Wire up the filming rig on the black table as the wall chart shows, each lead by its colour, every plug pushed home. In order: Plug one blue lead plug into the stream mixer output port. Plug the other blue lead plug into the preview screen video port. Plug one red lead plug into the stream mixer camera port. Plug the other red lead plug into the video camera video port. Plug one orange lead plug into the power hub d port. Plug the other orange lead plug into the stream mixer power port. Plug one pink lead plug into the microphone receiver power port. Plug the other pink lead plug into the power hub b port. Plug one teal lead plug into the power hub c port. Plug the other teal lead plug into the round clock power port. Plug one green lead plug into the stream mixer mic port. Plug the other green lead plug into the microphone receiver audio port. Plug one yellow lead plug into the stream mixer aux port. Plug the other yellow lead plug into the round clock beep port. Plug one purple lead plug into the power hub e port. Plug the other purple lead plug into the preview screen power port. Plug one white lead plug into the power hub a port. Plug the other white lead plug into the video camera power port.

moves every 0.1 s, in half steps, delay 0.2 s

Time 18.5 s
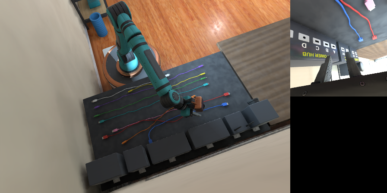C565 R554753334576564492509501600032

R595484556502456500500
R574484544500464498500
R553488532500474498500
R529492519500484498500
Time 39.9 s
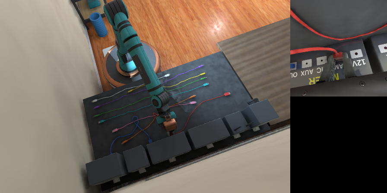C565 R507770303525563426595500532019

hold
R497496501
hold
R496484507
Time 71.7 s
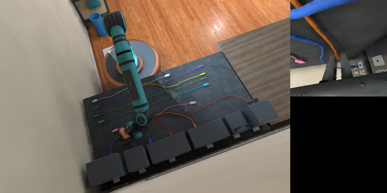C565 R434775295440564453562501422011

R587444520498460499500
R603466525499452499500
R609484530499450499500
R611494531500448500500
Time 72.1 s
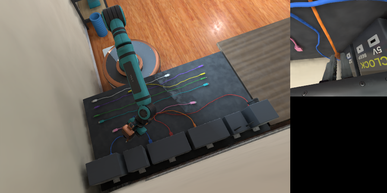C565 R446765297449564442576501435011

R612498534502448499500
R614498537501448497500
R611498538501448497500
R612498540499448498500
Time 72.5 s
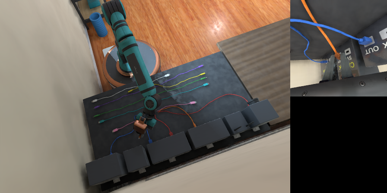C565 R465764302468564430591501459011

R612500540499448498500
R613500539499448498500
R614498538502448498500
R617504533502446498500
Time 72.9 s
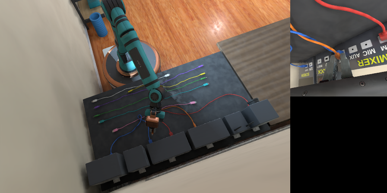C565 R484764308490564424599501487011

R618510526502448498500
R614518512500452498500
R602522500500458498500
R582522493500466498500
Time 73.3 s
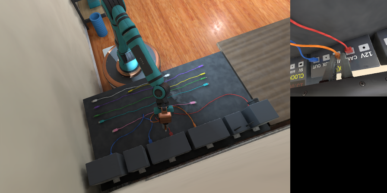C565 R503766313512565425599501516011

R557516492500476498500
R531508494
hold
hold
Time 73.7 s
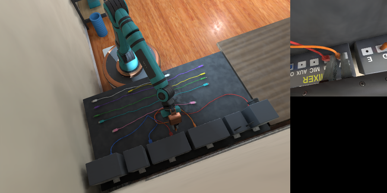C565 R515769311524565428595500531011

R499498502
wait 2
R500498500
R501500498
R504504495
R505502491
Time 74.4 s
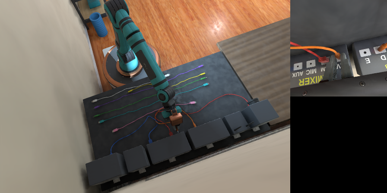C565 R515770311524565428595500532011

R504500489
R504498489
R502498488
R504498489
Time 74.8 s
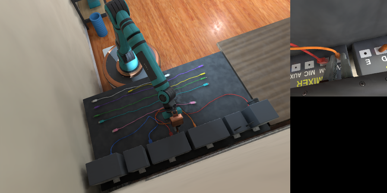C565 R516770309524565428595500532011

R502498488
R504498489
R504498487498500499500
R505498485
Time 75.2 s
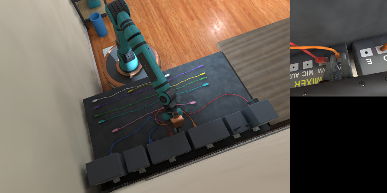C565 R517770308524565428595500532011

R506498483
R506498483
hold
R501496496
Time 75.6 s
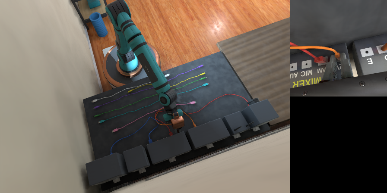C565 R517770306524565428595500532011

R500496500
R499496502
hold
hold
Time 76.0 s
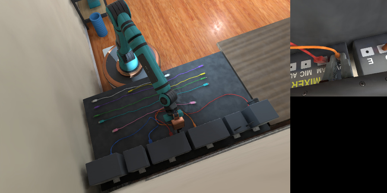C565 R517770306524565428595500532011

R499496502500500500500
hold
hold
hold
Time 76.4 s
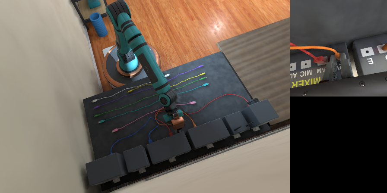C565 R517770306524565428595501532011

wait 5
R499496502500500500517
hold
hold
hold
R496488507
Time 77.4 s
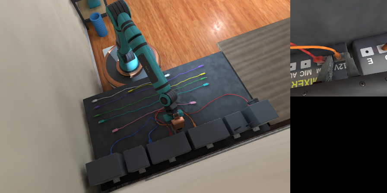C565 R518770306524565428595501532028

R492468518499498497500
R494450525499496497500
R499438529498490499500
R506446532500482500500
R514458537500472500500
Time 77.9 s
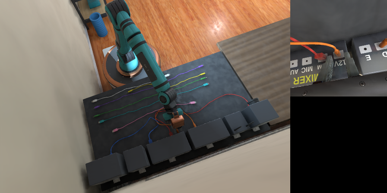C565 R517765308525564428594500533028

R517470545500464500500
R520482548500460500500
R520488550500460500500
R520494553500458500500
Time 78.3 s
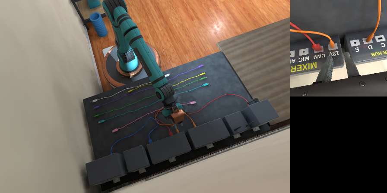C565 R519759314536565433588500547028

R520496556501454498500
R523496559501452498500
R522494561500452497500
R524496562499452499500
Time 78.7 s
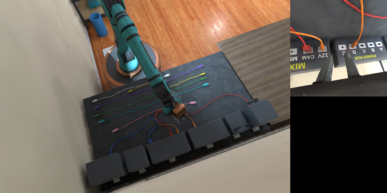C565 R522759323551565443574500567028

R522496563499452499500
R522496564500450500500
R521496563502450499500
R519496563502450499500
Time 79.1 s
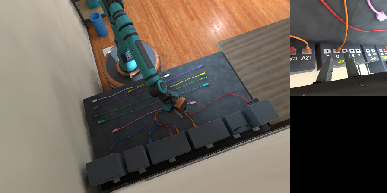C565 R527759333564564459554501584028

R518498563502452499500
R518498564502452499500
R517500564502452499500
R516502562500454500500
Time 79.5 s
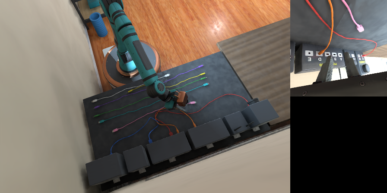C565 R530758343573564478529500596028

R513502557500458500500
R510500545502468500500
R506500532502476500500
R502498518
